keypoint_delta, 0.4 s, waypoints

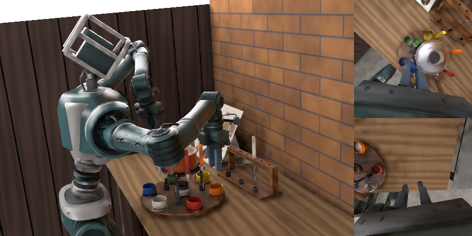R 81 530 1317, 0 100 -1, 51 -1 -86, 26. L -126 503 1670, 17 96 21, 78 0 -63, 14. Base. Camera 803, -2 27 96, 100 8 0

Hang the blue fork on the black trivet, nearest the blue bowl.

R500500500 L499563500491500509511500492 B500500500
